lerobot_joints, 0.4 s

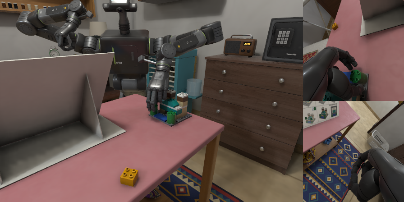R joints 151 60 -83 141 103 -113 107, 357 -240 234, 0 0 -100, 87 -50 0, 0, tips 18 41 104, 20 52 106, 6 45 62, -10 43 56, -22 42 51. L joints 132 51 -121 113 68 -48 59, 575 187 47, -1 -3 -100, -97 25 0, 44, tips 15 -17 124, 23 -77 126, 6 -76 126, -10 -40 62, -22 -39 56. Torso joints 102. Base. Camera 1223 198 317, -93 -3 -36, -3 100 0
{"right_j1.pos": 150.5, "right_j2.pos": 59.8, "right_j3.pos": -83.3, "right_j4.pos": 141.2, "right_j5.pos": 102.7, "right_j6.pos": -112.8, "right_j7.pos": 106.6, "right_grip.pos": 0, "right_thumb_x.pos": 17.5, "right_thumb_y.pos": 41.4, "right_thumb_z.pos": 104.1, "right_index_x.pos": 20.4, "right_index_y.pos": 52.3, "right_index_z.pos": 106.5, "right_middle_x.pos": 6.3, "right_middle_y.pos": 44.6, "right_middle_z.pos": 62.0, "right_ring_x.pos": -9.7, "right_ring_y.pos": 42.7, "right_ring_z.pos": 56.0, "right_little_x.pos": -21.8, "right_little_y.pos": 41.6, "right_little_z.pos": 50.9, "left_j1.pos": 132.1, "left_j2.pos": 50.7, "left_j3.pos": -121.4, "left_j4.pos": 113.1, "left_j5.pos": 68.1, "left_j6.pos": -47.8, "left_j7.pos": 59.0, "left_grip.pos": 46, "left_thumb_x.pos": 15.1, "left_thumb_y.pos": -17.1, "left_thumb_z.pos": 124.4, "left_index_x.pos": 23.1, "left_index_y.pos": -76.5, "left_index_z.pos": 125.7, "left_middle_x.pos": 6.2, "left_middle_y.pos": -75.6, "left_middle_z.pos": 125.5, "left_ring_x.pos": -9.7, "left_ring_y.pos": -40.1, "left_ring_z.pos": 61.9, "left_little_x.pos": -21.7, "left_little_y.pos": -39.4, "left_little_z.pos": 56.2, "t1.pos": 102.3, "forward.pos": 0.0, "left.pos": 0.0, "turn_left.pos": 0.0}

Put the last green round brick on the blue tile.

{"right_j1.pos": 150.6, "right_j2.pos": 59.8, "right_j3.pos": -83.3, "right_j4.pos": 141.2, "right_j5.pos": 102.8, "right_j6.pos": -112.9, "right_j7.pos": 106.6, "right_grip.pos": 0, "right_thumb_x.pos": 18.4, "right_thumb_y.pos": 47.6, "right_thumb_z.pos": 99.7, "right_index_x.pos": 21.5, "right_index_y.pos": 45.8, "right_index_z.pos": 102.1, "right_middle_x.pos": 6.3, "right_middle_y.pos": 44.1, "right_middle_z.pos": 66.3, "right_ring_x.pos": -9.7, "right_ring_y.pos": 42.1, "right_ring_z.pos": 59.5, "right_little_x.pos": -21.1, "right_little_y.pos": 40.1, "right_little_z.pos": 53.5, "left_j1.pos": 137.2, "left_j2.pos": 49.5, "left_j3.pos": -120.8, "left_j4.pos": 113.0, "left_j5.pos": 74.3, "left_j6.pos": -50.2, "left_j7.pos": 57.0, "left_grip.pos": 50, "left_thumb_x.pos": 15.1, "left_thumb_y.pos": -13.6, "left_thumb_z.pos": 124.4, "left_index_x.pos": 23.4, "left_index_y.pos": -79.3, "left_index_z.pos": 125.7, "left_middle_x.pos": 6.2, "left_middle_y.pos": -79.6, "left_middle_z.pos": 125.5, "left_ring_x.pos": -9.7, "left_ring_y.pos": -39.7, "left_ring_z.pos": 66.0, "left_little_x.pos": -21.7, "left_little_y.pos": -39.4, "left_little_z.pos": 58.2, "t1.pos": 101.7, "forward.pos": 0.0, "left.pos": 0.1, "turn_left.pos": 0.0}
